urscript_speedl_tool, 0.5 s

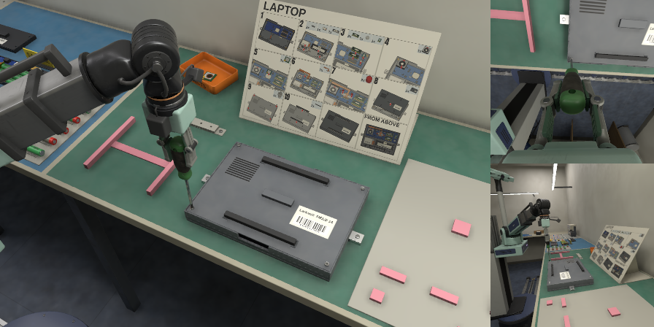R -156 620 591, 0 100 0, 93 0 -38, 31. Base. Camera 820, -4 74 67, 100 6 0

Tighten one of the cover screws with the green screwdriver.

speedl(in_tool([0.004, 0.000, -0.013, 0.00, 0.00, -1.23]), a=5)
rq_move(198)
set_base([0.000, 0.000, 0.000])
